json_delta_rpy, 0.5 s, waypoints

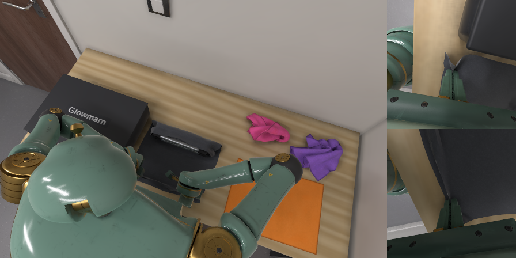R 233 -119 813, 0 1 -100, 100 0 0, 2. L 231 107 813, 0 -2 -100, 100 0 0, 2. Base. Camera 61 -181 1838, 39 13 -91, 36 -93 2

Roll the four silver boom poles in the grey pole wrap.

{"right": {"position": {"x": 12.1, "y": -1.2, "z": 29.9}, "rotation": {"roll": -0.2, "pitch": -0.1, "yaw": 0.0}, "grip": 0.05}, "left": {"position": {"x": 14.2, "y": 0.9, "z": 29.7}, "rotation": {"roll": 0.3, "pitch": 0.0, "yaw": -0.2}, "grip": 0.00}, "base": {"forward": 0.0, "left": 0.1, "turn_left": 0.0}}
